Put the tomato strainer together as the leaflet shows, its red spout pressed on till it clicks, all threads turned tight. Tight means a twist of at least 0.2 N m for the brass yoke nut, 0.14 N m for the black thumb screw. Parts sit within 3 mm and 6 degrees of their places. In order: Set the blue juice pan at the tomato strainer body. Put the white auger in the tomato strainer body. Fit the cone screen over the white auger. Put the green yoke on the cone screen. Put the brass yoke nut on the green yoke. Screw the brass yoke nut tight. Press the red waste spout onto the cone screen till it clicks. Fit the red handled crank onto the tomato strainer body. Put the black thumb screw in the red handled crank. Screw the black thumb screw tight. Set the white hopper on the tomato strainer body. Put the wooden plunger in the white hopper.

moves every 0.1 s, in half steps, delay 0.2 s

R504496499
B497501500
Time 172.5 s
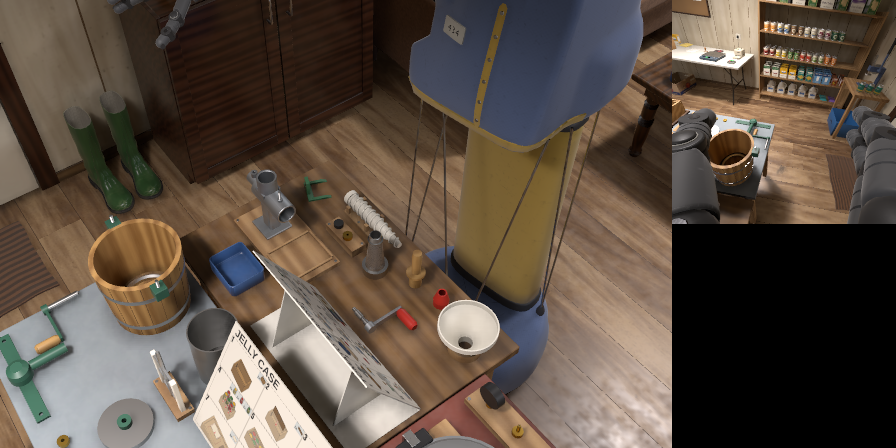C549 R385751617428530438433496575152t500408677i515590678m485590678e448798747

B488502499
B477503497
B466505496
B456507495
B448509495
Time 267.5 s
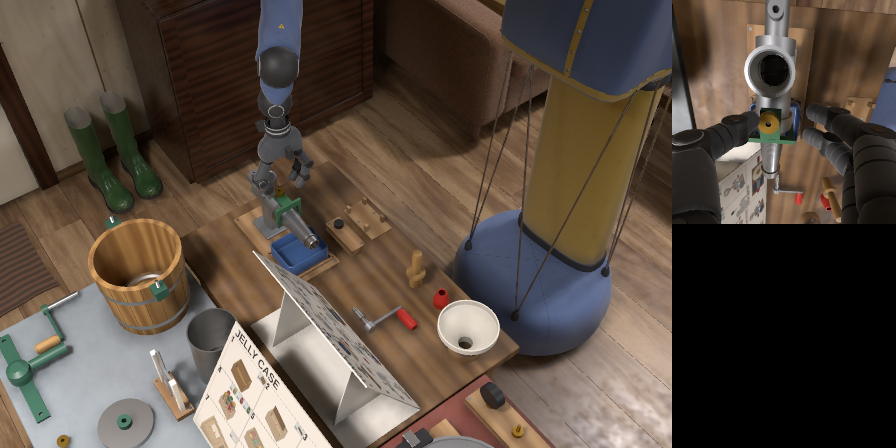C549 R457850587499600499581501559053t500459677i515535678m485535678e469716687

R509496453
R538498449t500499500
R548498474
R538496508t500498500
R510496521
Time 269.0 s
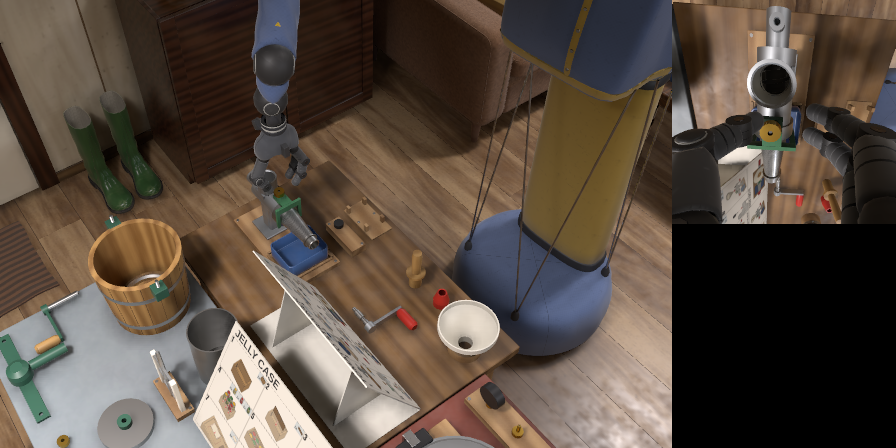C549 R455850584499600499581501559046t500466676i515535678m485535678e469717681

R539496509t500497500
R509496520t500498500e499498509
R485496516e499500504
R475498520
R476500530t500502500
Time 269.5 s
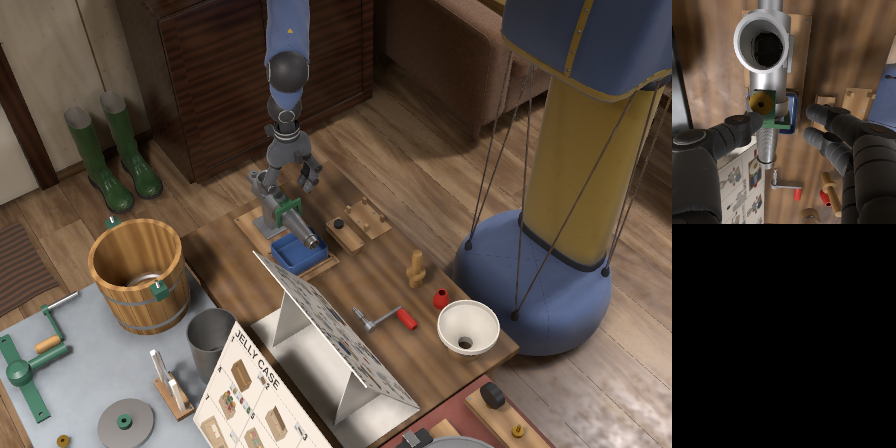C549 R462850581499600499581502559050t500463676i515535678m485535678e470716681

R484500535t500504500
R491500532t500506500
R487498508t500508499
R485496478t500508499
R509496453
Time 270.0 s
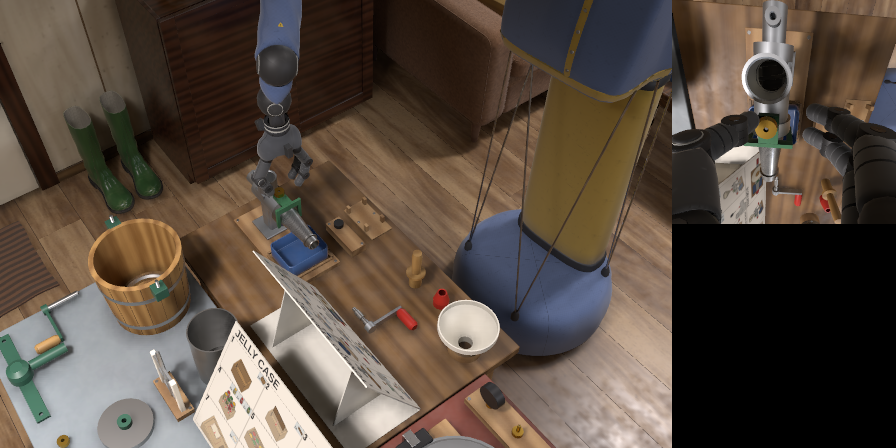C549 R457850588499600499581501559051t500461677i515535678m485535678e469717686

R538498449t500499500
R549498477t500497500e505498474
R539496509e499498504
R509496520
R484498518
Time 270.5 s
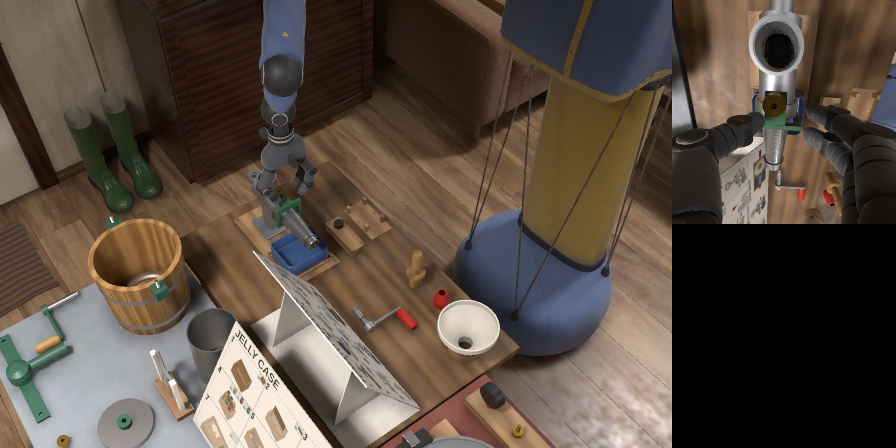C549 R462850580499600499581501559047t500465676i515535678m485535678e470716680

R475498520
R476500530t500502500
R484500535t500504500
R493500533t500506499
R487498508t500507499
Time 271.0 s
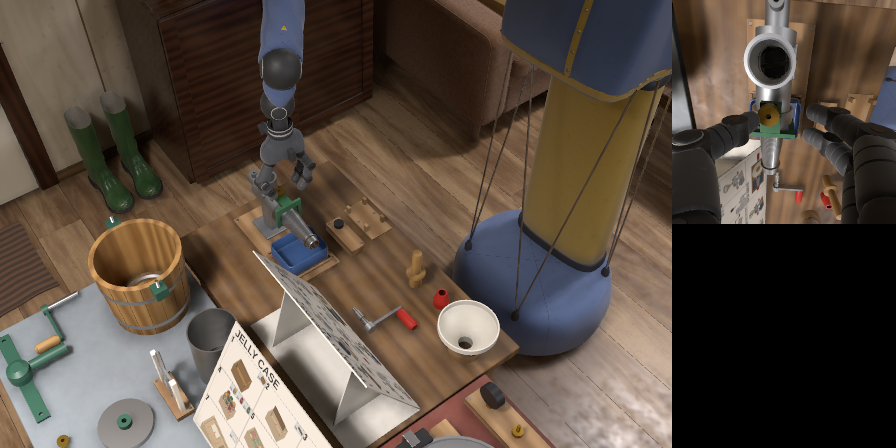C549 R458850585499600499581502559053t500459677i515535678m485535678e469717685

R483496482t500507499
R488496478
Rt500499500
hold
hold
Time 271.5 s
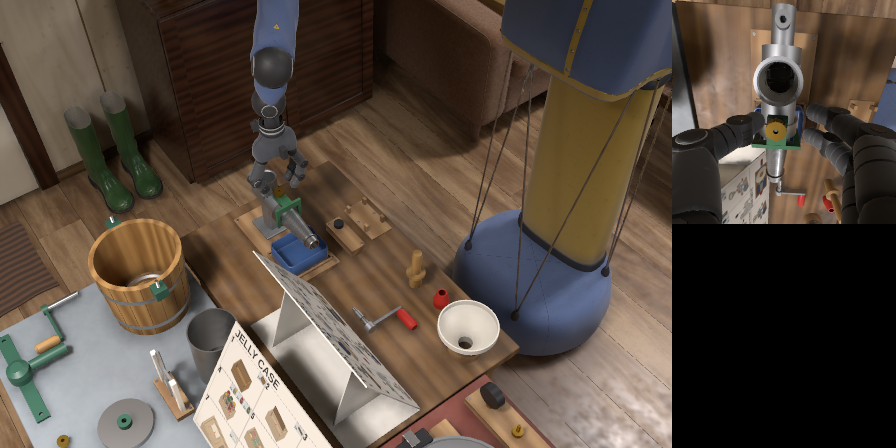C549 R454850585499600499581501559046t500466676i515535678m485535678e469717683

hold
hold
R524498475e505502467
R546498456
R551498474
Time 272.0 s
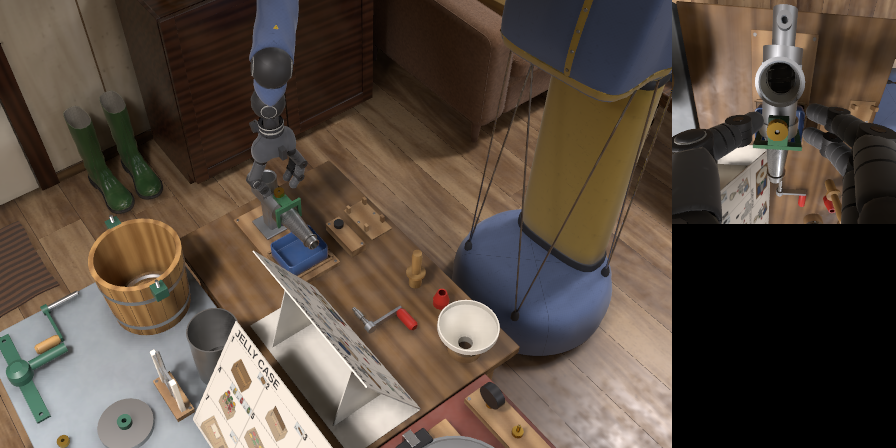C549 R454850585499600499581501559048t500465676i515535678m485535678e469717682

R539498506
R509496520
R485496516
R475498520
R476500530
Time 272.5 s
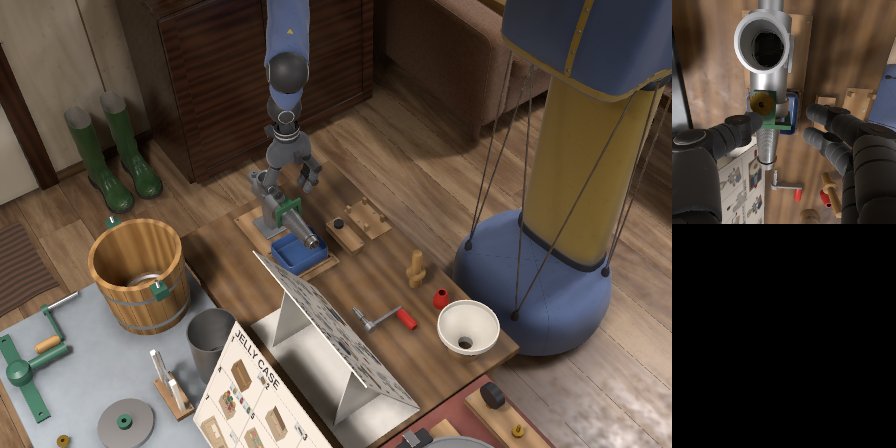C549 R462850581499600499581502559050t500463677i515535678m485535678e470717681

R486500536
R493498533t500506499
R488496507t500507499
R486496477t500507499e505502463
R511498454t500503500
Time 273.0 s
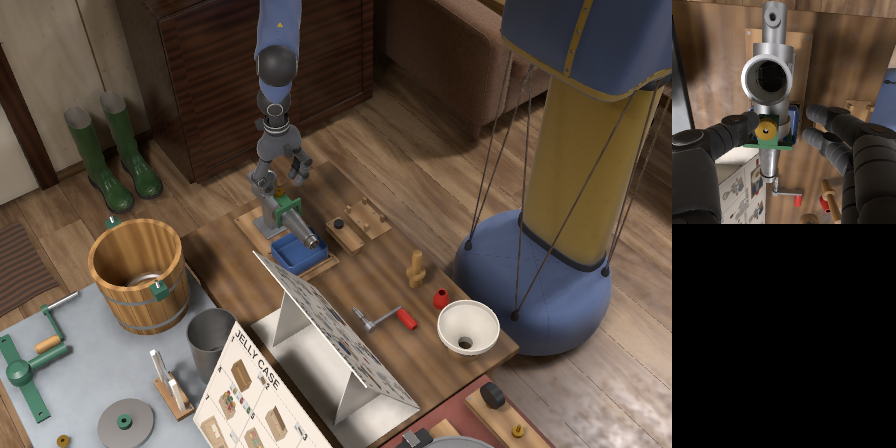C549 R456851588499600499581501559050t500462677i515535678m485535678e469717687

R538498449t500499500
R547498476
R538496508t500498500
R510496521
R485496516
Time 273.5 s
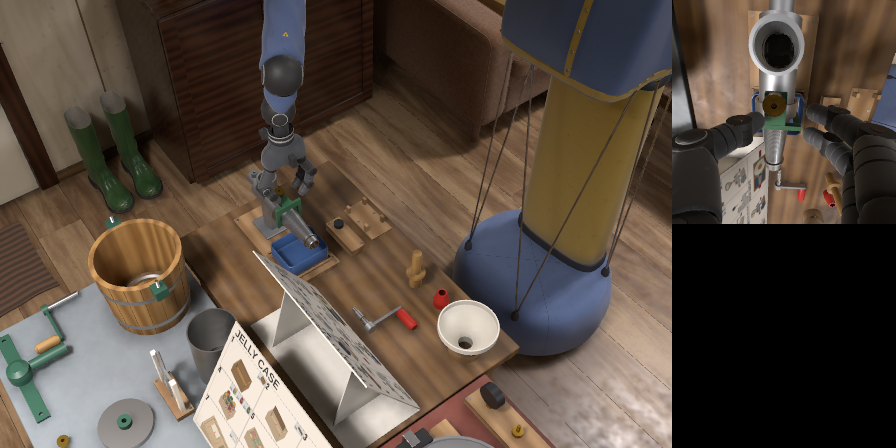C549 R462851580499600499581501559047t500465676i515535678m485535678e470717680

R474498521
R476500530503502499500t500502500
R486500536t500504500
R491500532t500506499
R487498508t500508499
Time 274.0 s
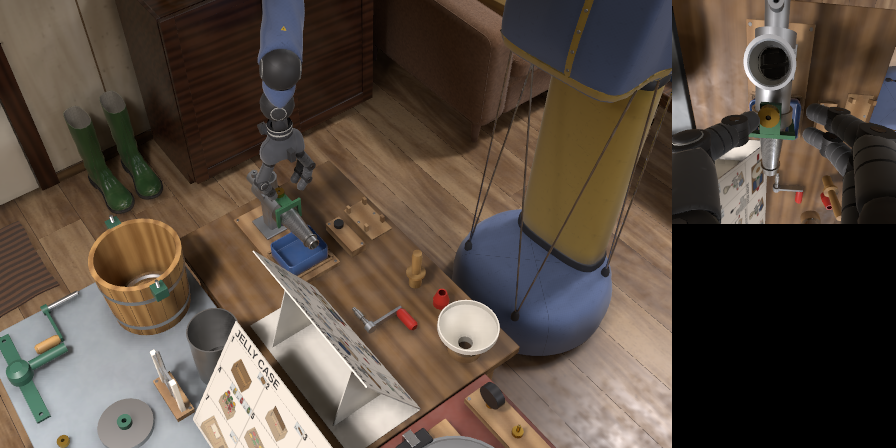C549 R458850585499600499581501559053t500459677i515535678m485535678e469717685

R486496477t500507499e505500467
R509496453t500502500
R538498449t500498500
R550498475
R538496508
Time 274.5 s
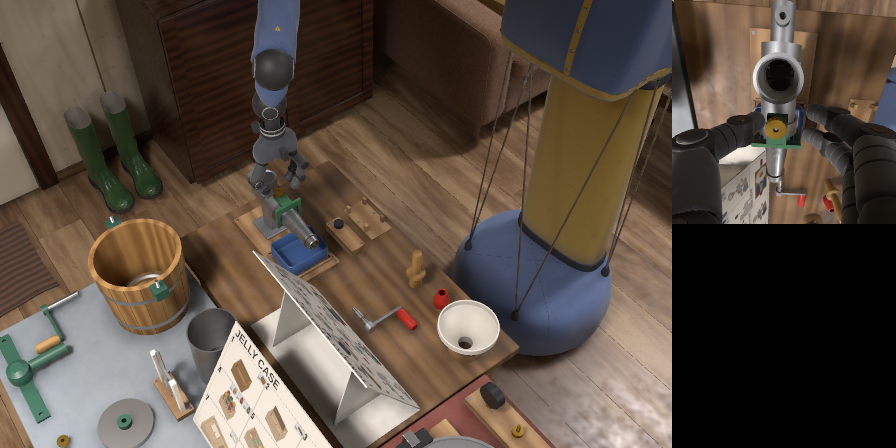C549 R457851581500600500581500559046t500466676i515535678m485535678e470717678

R509496520
R485498516
R474498521t500501500
R476500530
R486500536t500505500
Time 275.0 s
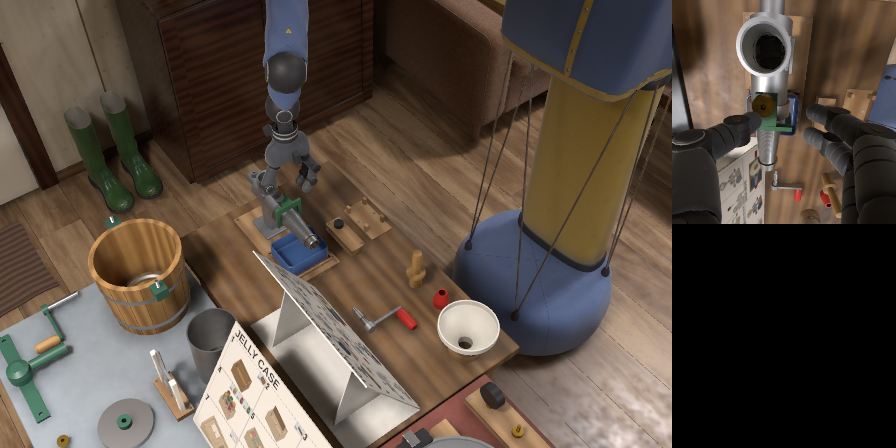C549 R461850582499600499581501559051t500461677i515535678m485535678e469717681

R493498533t500506499
R488496507t500507499
R486496477t500507499e505500467
R509498453t500503500
R537498450t500499500
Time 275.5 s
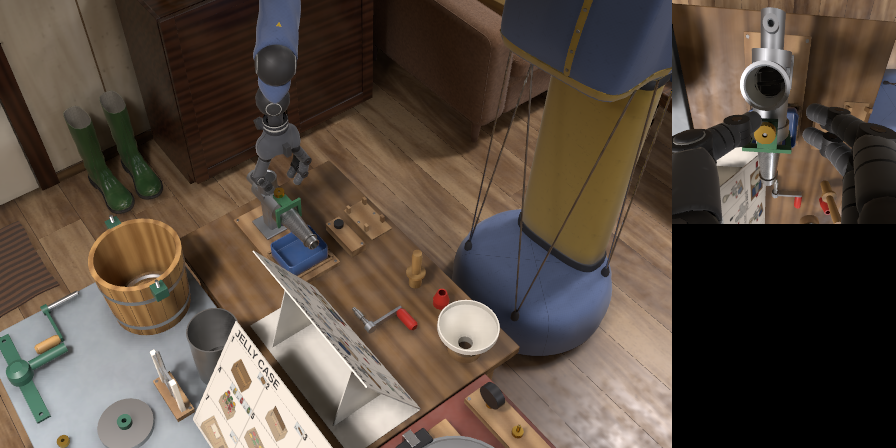C549 R455850587500600499581501559047t500465676i515535678m485535678e469717683

R549498477
R538496508t500498500
R509496520
R485496516t500499500
R475498520
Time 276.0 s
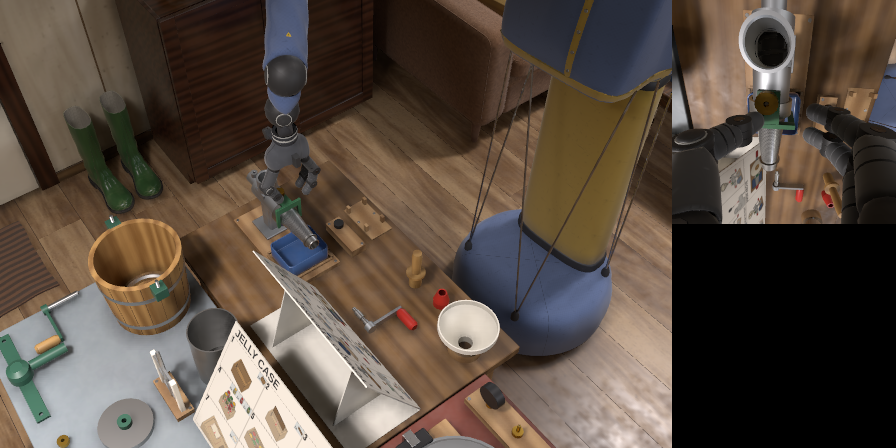C549 R463851581499600500581501559049t500464677i515535678m485535678e470717680

R476500530
R486500536t500505499
R493498533
R487496508t500507499
R483496482t500507499
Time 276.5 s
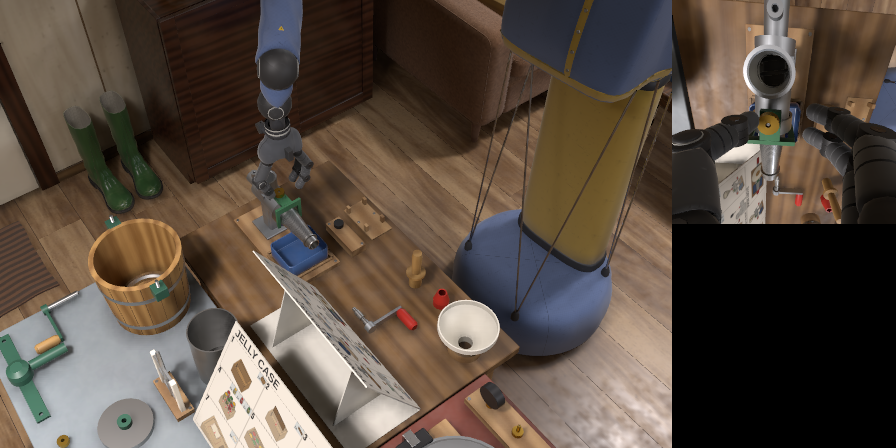C549 R457851587499600499581501559053t500460677i515535678m485535678e469717686

R488498478t500502500
Rt500499500
R500496500
Rt500498500
hold
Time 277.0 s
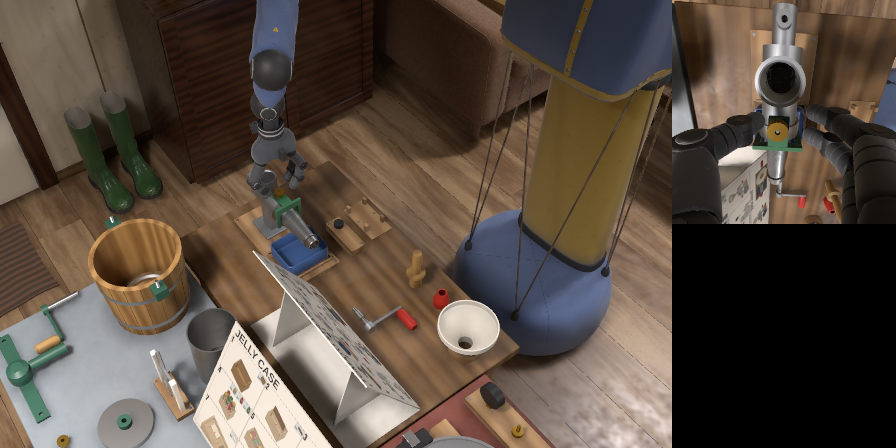C549 R454851585500600500581500559047t500466676i515535678m485535678e469718683

hold
R527498473499500502500e504502476
R548498455e506502461
R552498475e504504476
R539498506e498504506
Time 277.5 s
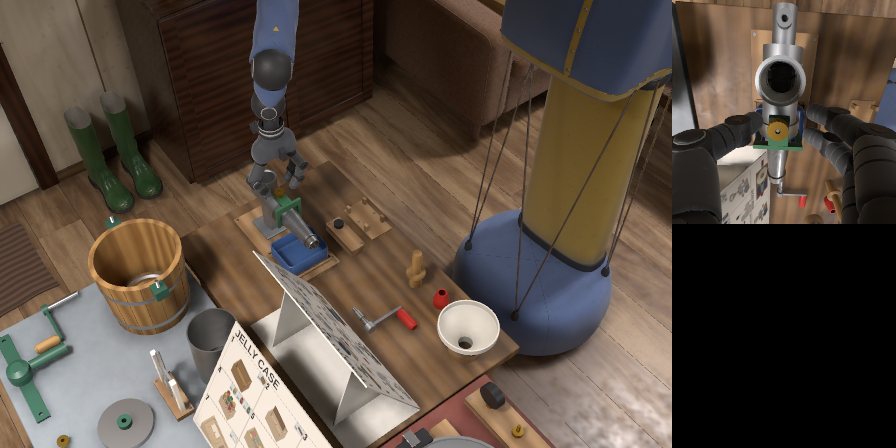C549 R457851581499600499581501559048t500464676i515535678m485535678e470717679

R510496518e496504517
R485496516e497506512
R475498520e497506512
R476500530t500502500e496506521
R486500536t500505500e495506526
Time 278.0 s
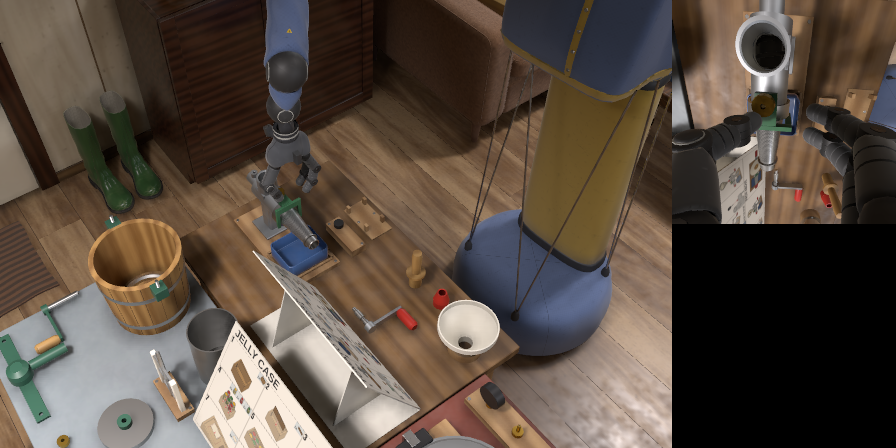C549 R461851582499600499581502559051t500461677i515535678m485535678e469717682

R493498533e496504524
R488496507t500508499e499506497
R484496480t500508499e502508475
R488496478t500504499e502508475
R497498491t500499500e500508488
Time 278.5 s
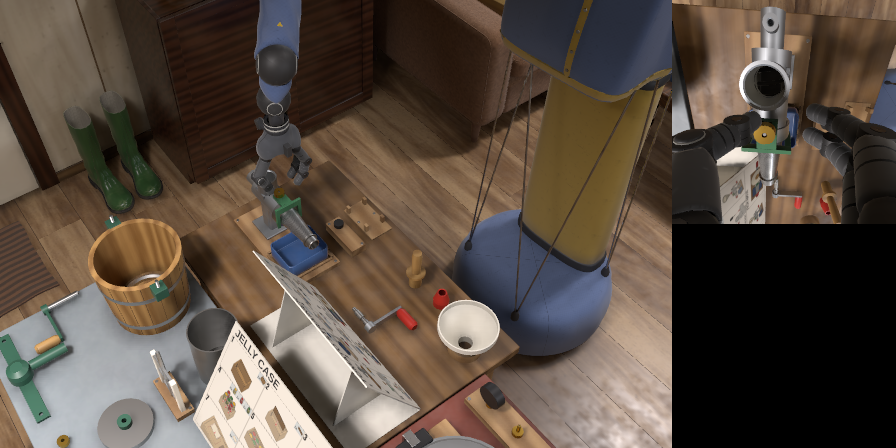C549 R456851587499600499581502559047t500465677i515535678m485535678e469717684

Rt500497500e499506497
hold
hold
hold
R525498473
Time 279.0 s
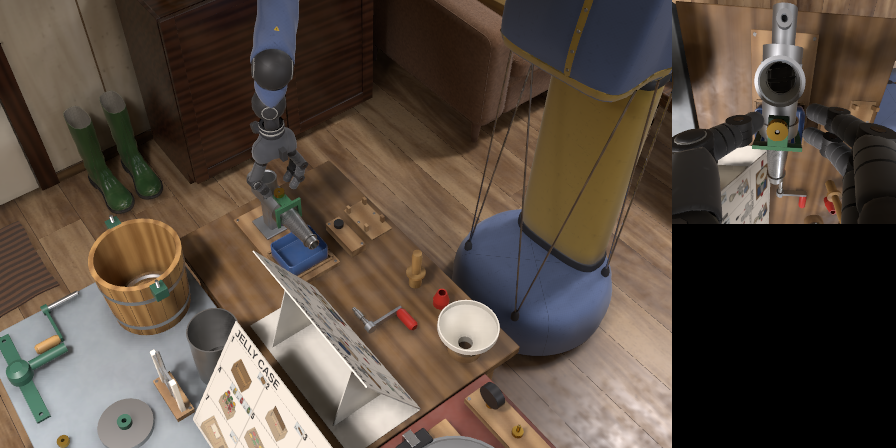C549 R454851585499600499581501559048t500465676i515535678m485535678e469717684

R544498455
R549498472500500500500
R539496506
R511494519
R485496516e499500509
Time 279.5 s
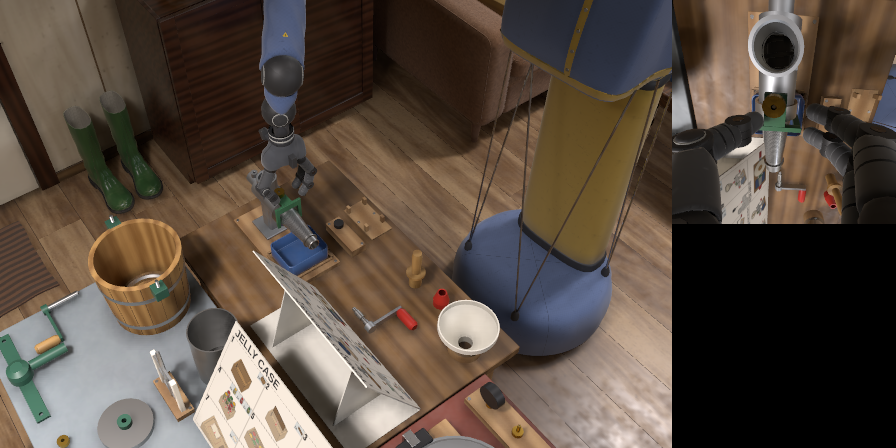C549 R462851580499600499581501559048t500464676i515535678m485535678e470718680

R474498519t500501500
R476498530
R483500537t500504500
R491500535
R489496510t500508499
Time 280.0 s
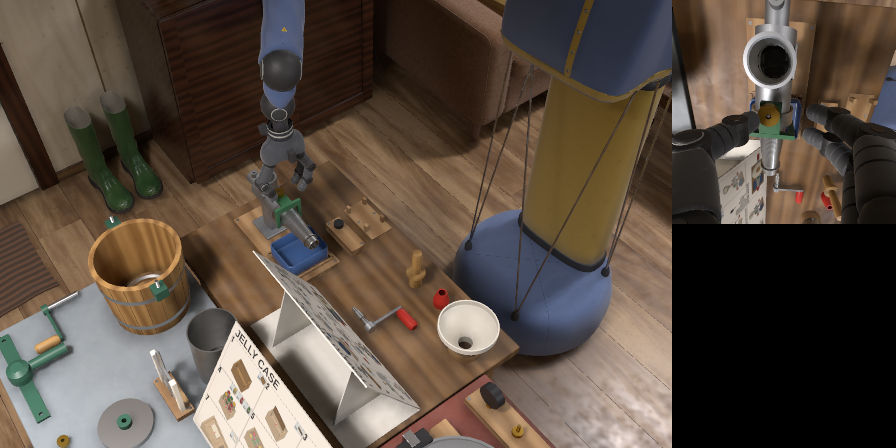C549 R458851585499600499581502559053t500459677i515535678m485535678e469717685

R483496482t500507499
R486496477
Rt500499500
hold
Rt500497500
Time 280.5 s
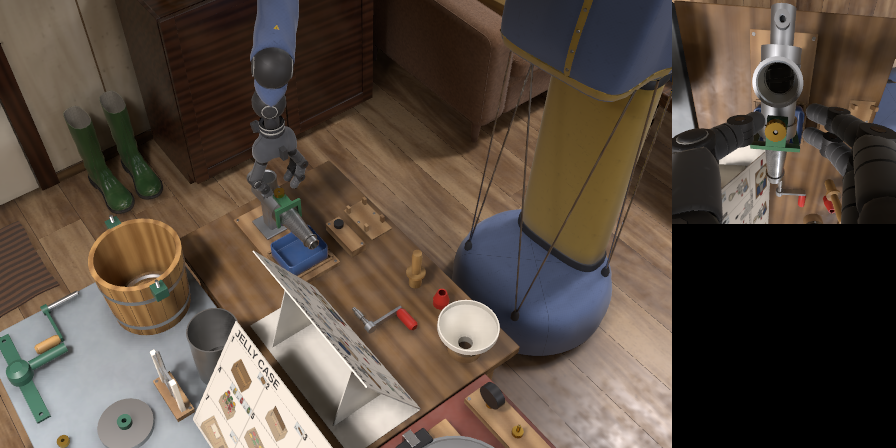C549 R454851585499600499581501559045t500467676i515535678m485535678e469718684

hold
Rt500499500
R504498491t500505500i500495500m500496500
R505498474t500505500
R506498473500486500500t500505500i500495500m500496500
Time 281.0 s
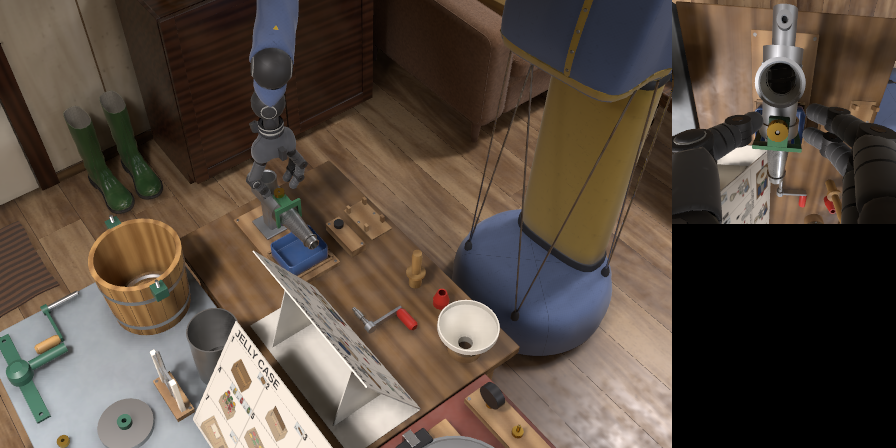C549 R454851585499600499581501559048t500464677i515535678m485534678e469718683

R504498486500458500500t500504500i500495500m500496500e507488471
R504496498500452500500m500496500e506484480
R504494501500474500500t500507498i500495499m500495499
Rt500501500i500499500m500498500
Rt500506499i500495499m500496499
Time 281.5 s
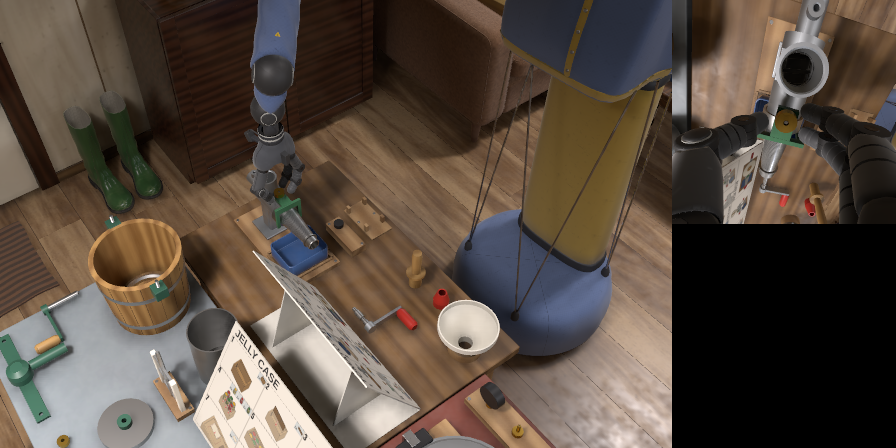C549 R454851581500600499564501577034t500471676i515527678m485528678e470715678

Rt500498501i500501501m500500501
Rt500503501i500496501m500497501
R503496499t500503501i500496501m500497501
Ri500494500m500495500
Rt500505500i500494500m500495500
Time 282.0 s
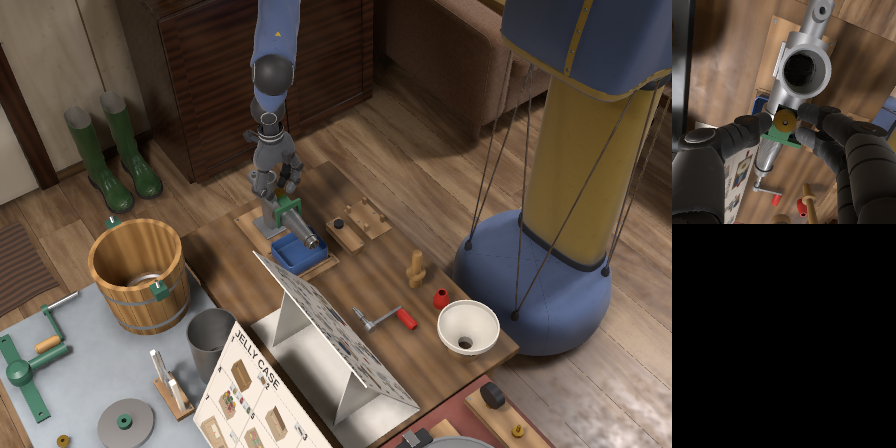C549 R455851581500600499563501577026t500475677i515524678m485525678e470715678

Rt500505500i500494500m500495500
Rt500500499i500494500m500495500
Rt500499499i500499499m500495500
Rm500498500
Rt500514496i500490496m500493497
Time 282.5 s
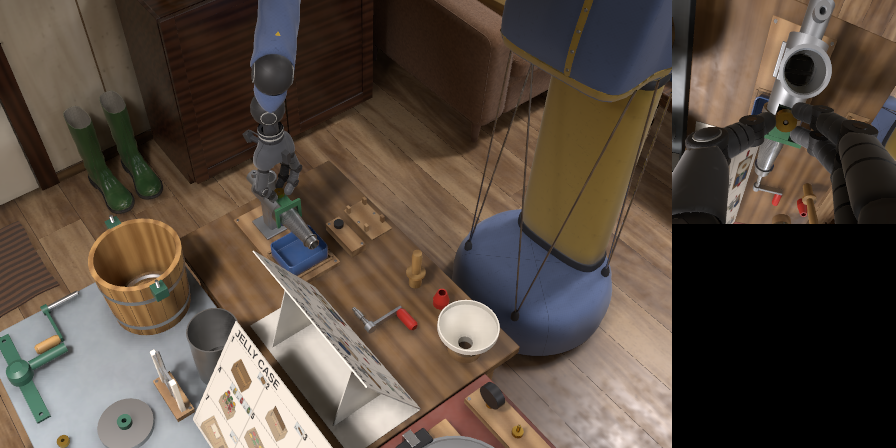C549 R455851581500600499563501577018t500477677i515518679m485517679e470715678

Rt500524491i500481493m500486494
Rt500523490m500485493
Ri500482493
R503496502500522500500t500521491
R503496502500562500500
R503496502500588500500t500524489i500480492m500484493
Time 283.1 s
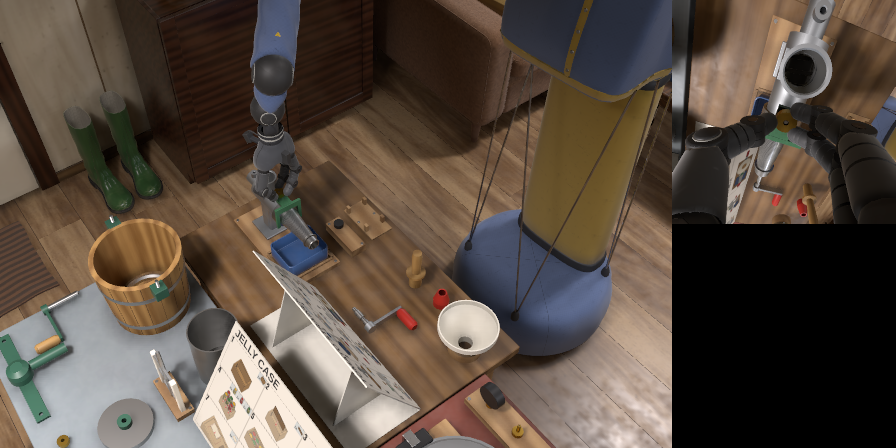C549 R454851581500600499565501576013t500481676i515517678m485515677e470716678

R503496502500596500500t500527487i500478490m500482492e493534510
R503496502500598500500t500530485i500476489m500479491
R506496499500600500500i500479490m500477490
R504496498500578500500i500480491
R504496498500540500500i500481491
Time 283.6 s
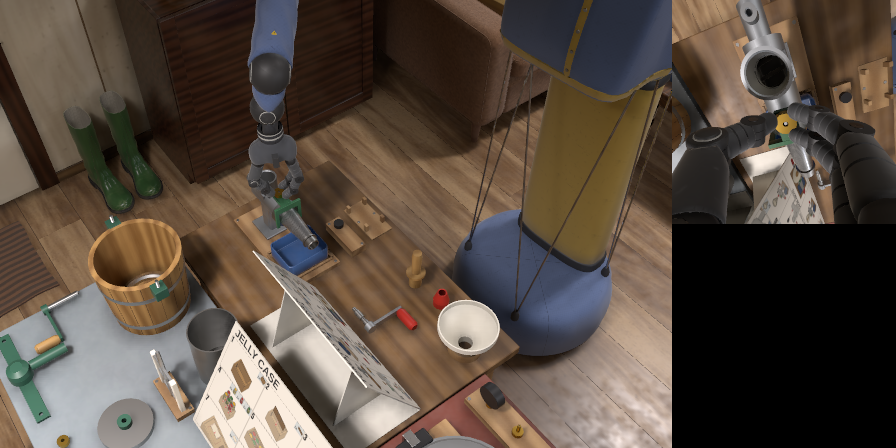C549 R454851582500600499600500505012t500481676i515513677m485517678e468724683

hold
hold
Rt500523489i500486494m500481492
Rt500508497i500495498m500493498
Rt500499500i500501500m500501500
Rt500498500i500502500m500502500
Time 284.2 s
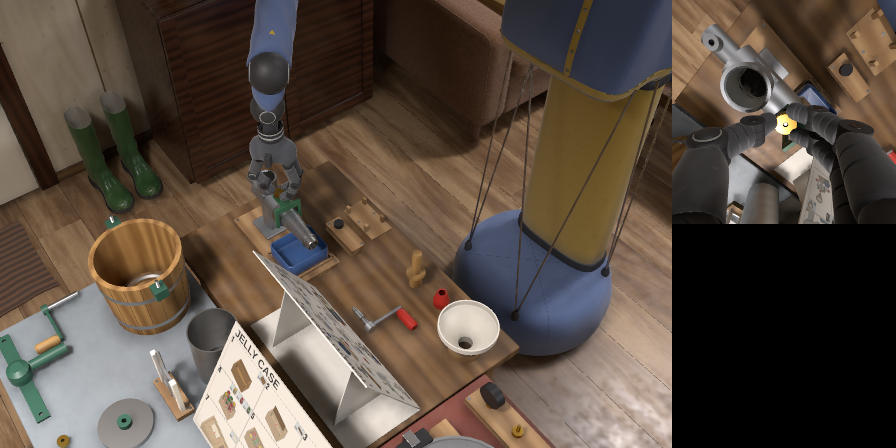C549 R454851582500600499598500479012t500480676i515512677m485518678e468726683

Rt500498500i500504500m500503500
Rt500497500i500504500m500504500
Rt500493500i500512500m500506500
Rt500493500i500513500m500505500
Rt500497500i500509500
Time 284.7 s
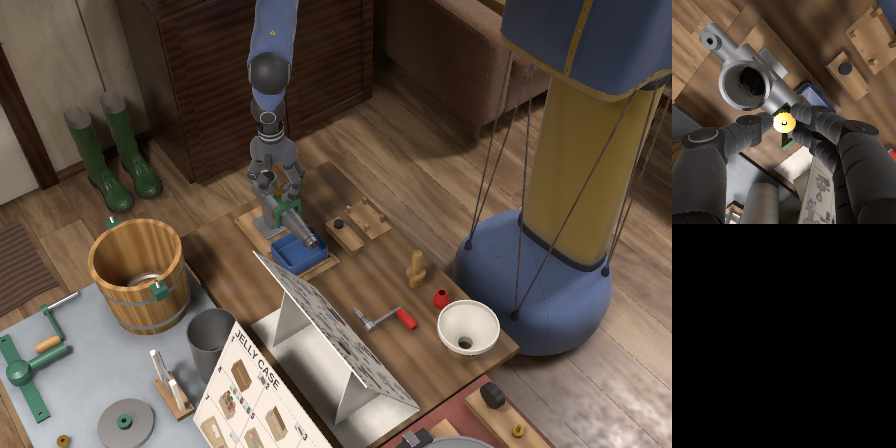C549 R455851581500600499598500479024t500474677i515519678m485523678e468726683

Ri500503500
R503496499500494500500t500502500i500499500
R503496499500460500500t500501500e503486488
R503496499501422503500
R504496498499406502500
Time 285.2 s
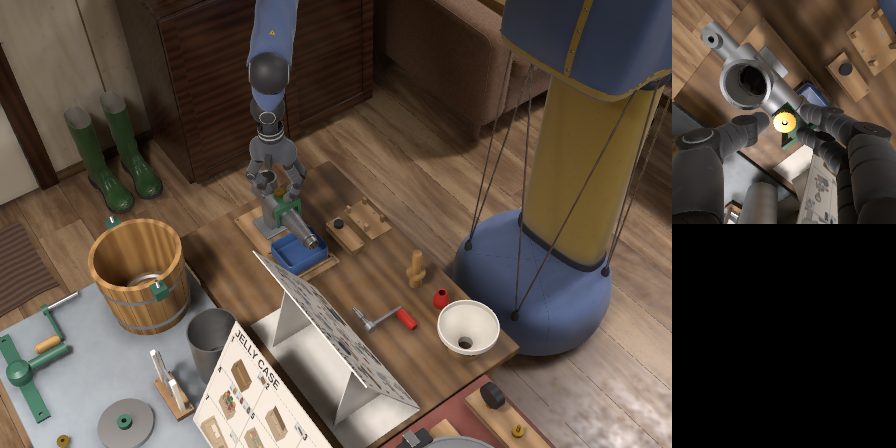C549 R454851581500600499600500491032t500472677i515527678m485526678e468724682

R504498498500402500500e507476483
R504496498500404500500
R504496498500410500500
R504496501500444500500
hold
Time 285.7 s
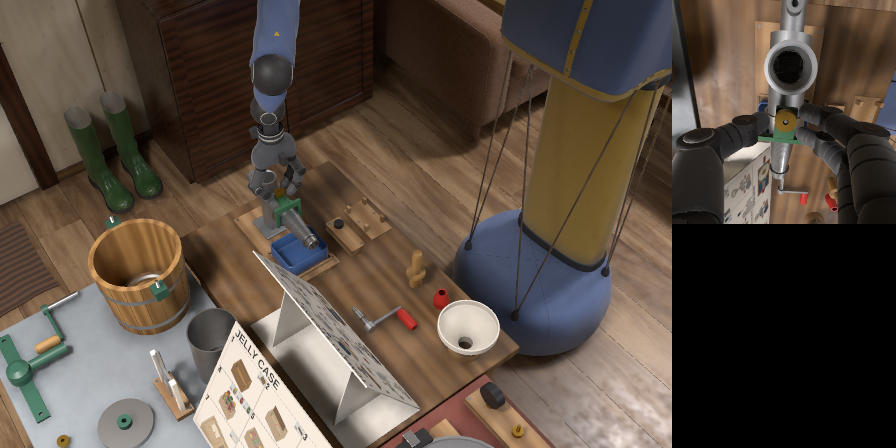C549 R454851581500600499570500572032t500472677i515527678m485526678e470716679

hold
hold
Rt500505500i500496501m500495500
hold
Rt500505500i500495500m500495500
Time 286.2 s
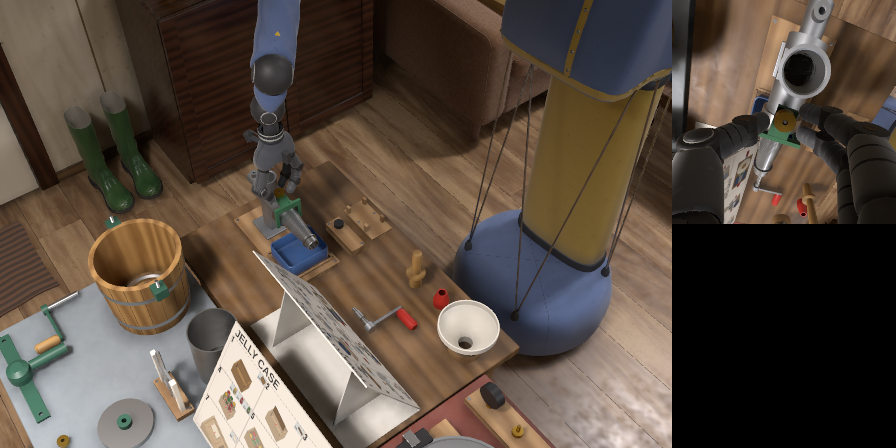C549 R455851581500600499563501577030t500473677i515526678m485525678e470716678

Rt500505500i500494500m500495500
Rt500505500i500494500m500495500
Rt500501500i500494500m500495500
Ri500494500m500495500
Rt500507498i500495498m500496499
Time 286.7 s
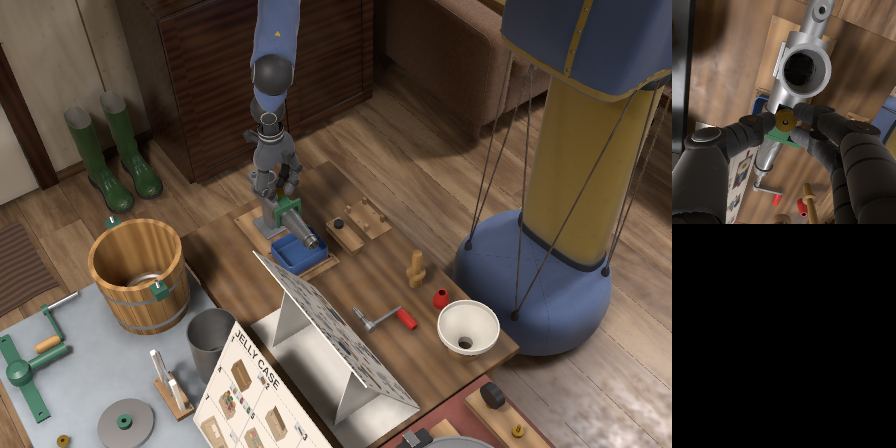C549 R455851581500600499563501577017t500478677i515518679m485517679e470716678

Rt500519492i500487494m500489495
Rt500529486i500480490m500481491
R502498501500522500500t500531484i500477489m500479490
R502496501500560500500e496520502
R502496504500586500500
R502496504500596500500i500477490
R504496501500598500500i500479491
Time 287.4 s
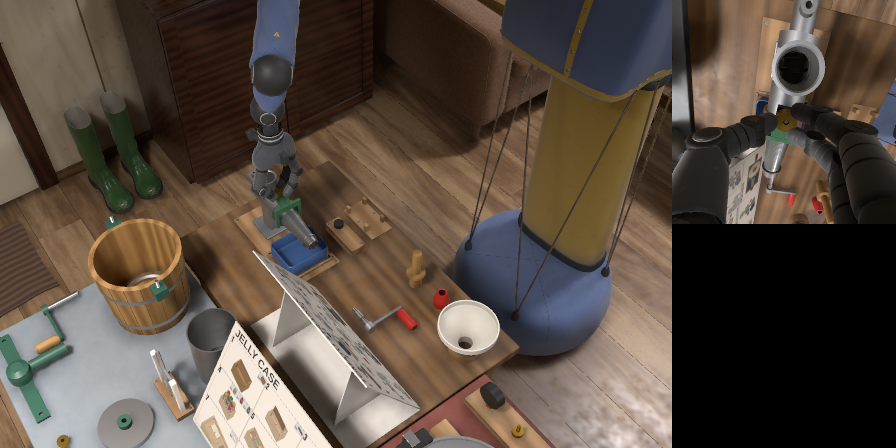C549 R454851581500600499583500556012t500481676i515516678m485514677e469719680

R506496499502598501500i500482492m500476489e496530502
R506494494500576500500i500486493m500474489
R505494492500540500500t500528486i500489495m500471488
hold
Ri500492496m500470487
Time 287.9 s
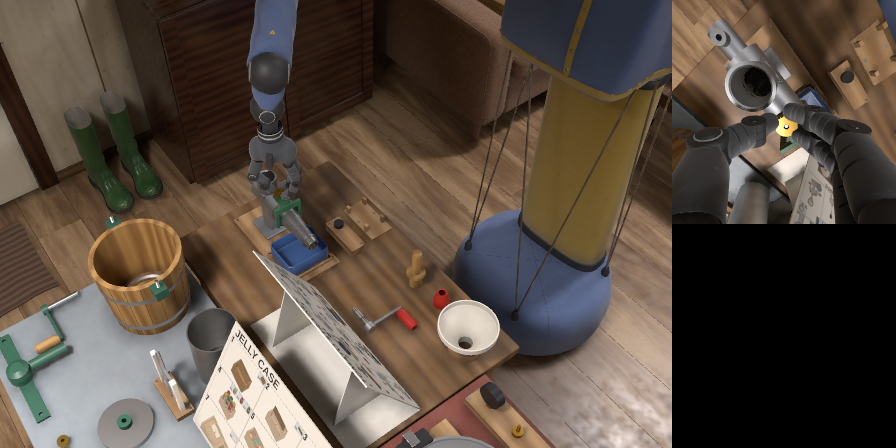C549 R454851583500600499598500481009t500482676i515508675m485520678e468725683

hold
Rt500515494i500496498m500484495
Rt500501500i500499500m500499500
Rt500499500i500501500m500501500
R504494491t500498500i500502500m500503500
Rt500498499i500504499m500504499
Rt500493499i500513500m500507500
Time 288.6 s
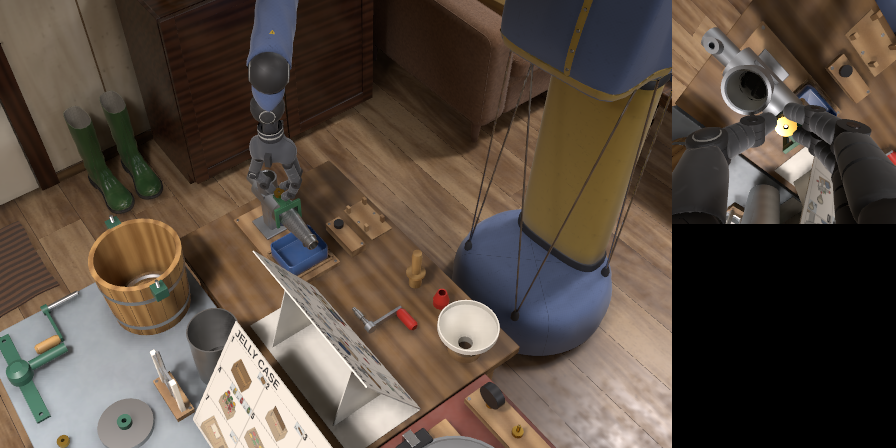C549 R454851582500600500598500479014t500479677i515510676m485521679e468725683

Rt500492500i500516501m500504500
Ri500516501
Rt500499501i500508502
Ri500501501
R502496501499478502500
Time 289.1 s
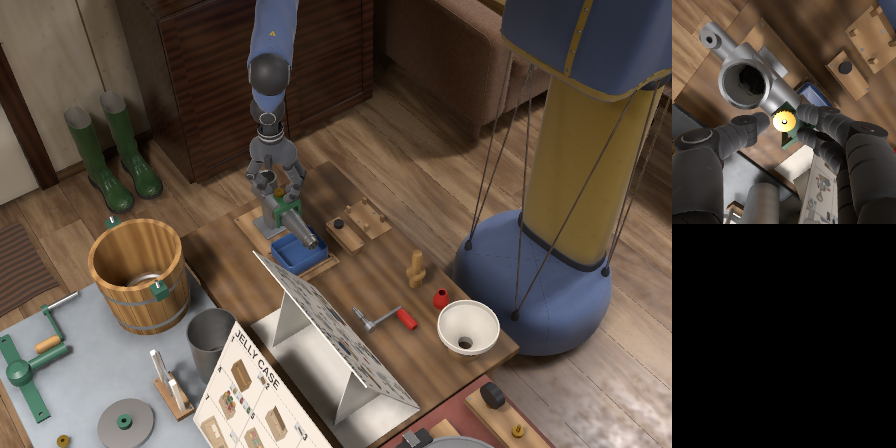C549 R454851581500600499598500479034t500471676i515527677m485527678e468725682

R503496499499438502500
R504496498500412500500e506476480
R504498498502404501500
R504496498500404500500
R506498499500404500500
